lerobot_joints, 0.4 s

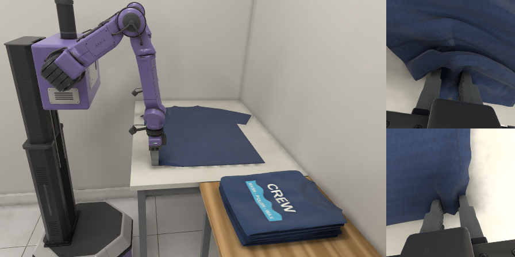R joints 132 -5 1 124 23 -9 -13, 379 -230 16, 0 0 -100, -1 -100 0, 26. L joints 132 4 0 125 -18 -8 18, 373 258 15, 0 0 -100, -1 -100 0, 29. Torso joints 767. Base. Camera 347 -1206 638, 17 88 -44, 99 -16 6
{"right_j1.pos": 131.6, "right_j2.pos": -5.2, "right_j3.pos": 0.8, "right_j4.pos": 123.9, "right_j5.pos": 23.0, "right_j6.pos": -9.4, "right_j7.pos": -13.3, "right_grip.pos": 27, "left_j1.pos": 131.8, "left_j2.pos": 4.1, "left_j3.pos": -0.5, "left_j4.pos": 125.2, "left_j5.pos": -17.7, "left_j6.pos": -8.2, "left_j7.pos": 18.0, "left_grip.pos": 31, "t1.pos": 766.6, "forward.pos": 0.0, "left.pos": 0.0, "turn_left.pos": 0.0}

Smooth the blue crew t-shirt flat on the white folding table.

{"right_j1.pos": 131.5, "right_j2.pos": -4.0, "right_j3.pos": -0.1, "right_j4.pos": 124.0, "right_j5.pos": 22.3, "right_j6.pos": -9.2, "right_j7.pos": -14.1, "right_grip.pos": 40, "left_j1.pos": 131.8, "left_j2.pos": 3.9, "left_j3.pos": -0.4, "left_j4.pos": 125.1, "left_j5.pos": -17.7, "left_j6.pos": -8.2, "left_j7.pos": 18.0, "left_grip.pos": 45, "t1.pos": 766.5, "forward.pos": -0.2, "left.pos": 0.0, "turn_left.pos": 0.0}
